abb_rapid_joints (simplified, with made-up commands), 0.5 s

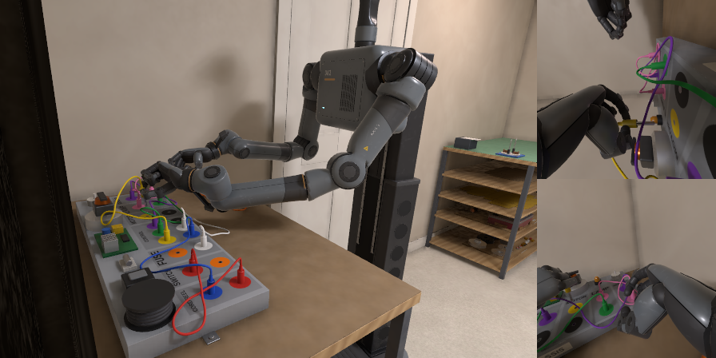R joints -7 15 -16 110 -3 -35 72, 593 -187 111, 51 56 -65, 82 -54 18, 9, tips 17 29 108, 26 64 109, 6 44 75, -13 40 67. L joints 27 -1 -20 56 -54 16 5, 727 -42 119, 92 -11 -37, -6 91 -41, 0, tips 16 -34 108, 25 -56 109, 6 -45 63, -14 -43 56. Torso joints 752. Base. Camera 762 864 408, -40 -87 -28, -91 41 4
T_ROB_R: MoveAbsJ [-6.7,15.3,-15.8,110.2,-3.2,-35.1,71.7], v10, fine, tool0;
T_ROB_R: g_MoveTo 8.8;
T_ROB_R: Set_thumb [17.2,28.7,108.0];
T_ROB_R: Set_index [25.5,64.2,108.9];
T_ROB_R: Set_middle [5.6,43.8,75.0];
T_ROB_R: Set_ring [-13.1,40.4,66.8];
T_ROB_L: MoveAbsJ [26.8,-1.2,-20.2,55.7,-53.7,16.0,5.2], v10, fine, tool0;
T_ROB_L: g_MoveTo 0.1;
T_ROB_L: Set_thumb [15.6,-33.7,107.7];
T_ROB_L: Set_index [24.7,-56.0,109.2];
T_ROB_L: Set_middle [5.6,-44.6,63.2];
T_ROB_L: Set_ring [-13.6,-43.1,56.0];
Set_torso [751.6];
Set_base [0.0,0.0,0.0];

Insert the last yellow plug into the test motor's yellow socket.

T_ROB_R: MoveAbsJ [-6.7,15.3,-15.8,110.2,-3.3,-35.1,71.7], v10, fine, tool0;
T_ROB_R: g_MoveTo 9.1;
T_ROB_R: Set_thumb [17.2,28.8,108.0];
T_ROB_R: Set_index [25.2,64.2,109.5];
T_ROB_R: Set_middle [5.6,44.2,75.1];
T_ROB_L: MoveAbsJ [27.0,-3.3,-19.0,51.7,-47.4,17.9,-3.7], v50, fine, tool0;
T_ROB_L: g_MoveTo 0.0;
T_ROB_L: Set_thumb [18.7,-42.5,104.1];
T_ROB_L: Set_index [23.7,-47.4,104.0];
T_ROB_L: Set_middle [5.6,-44.6,63.3];
T_ROB_L: Set_ring [-13.4,-42.3,55.6];
Set_base [0.1,0.0,0.0];
